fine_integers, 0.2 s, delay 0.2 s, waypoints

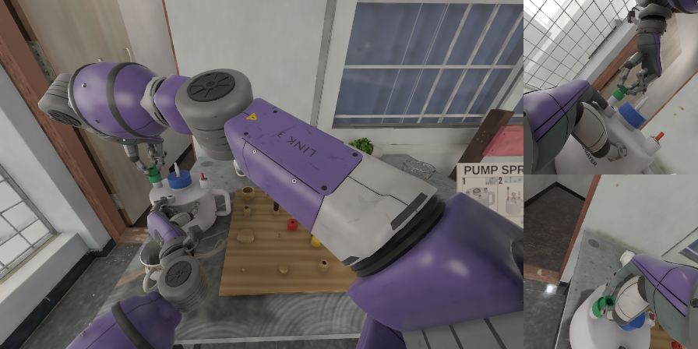R 714 -190 199, 3 -1 -100, 38 -93 2, 14, tips 15 30 124, 24 58 125, 6 59 125, -10 43 56. L 594 -201 131, 61 -78 -13, -79 -58 -19, 40, tips 16 -10 125, 16 -87 125, 6 -44 71, -10 -40 64. Base. Head -48 31. Camera 182 -67 442, 58 -64 -51, -74 -67 0
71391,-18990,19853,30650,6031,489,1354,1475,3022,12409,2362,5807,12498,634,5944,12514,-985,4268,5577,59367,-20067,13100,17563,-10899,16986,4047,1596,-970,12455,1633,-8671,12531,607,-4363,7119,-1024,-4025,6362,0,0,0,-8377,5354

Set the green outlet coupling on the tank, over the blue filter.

71439,-18915,19700,30619,6193,396,0,1605,3611,12316,2279,5518,12407,647,5640,12413,-981,4189,5628,59365,-20086,12952,17667,-10888,17003,3764,1581,-1092,12457,1479,-8368,12532,608,-4364,7130,-1025,-4122,6285,-5,31,6,-8365,5355
